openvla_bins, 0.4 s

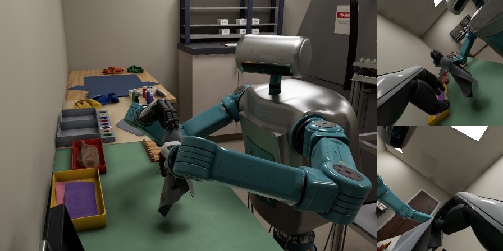R -41 6 1003, 47 62 -63, 19 -77 -61, 0, tips 16 43 123, 21 56 125, 4 53 124. L -39 121 850, -17 70 69, 32 70 -64, 23, tips 15 -28 124, 21 -66 125, 4 -66 125. Base. Camera 589, 0 -95 -31

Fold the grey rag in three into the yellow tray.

128 121 124 115 130 122 0 128 128 128 128 128 128 128 128 128 127 125 125 132 128 129 63 128 128 128 128 128 128 128 128 128 128 128 128
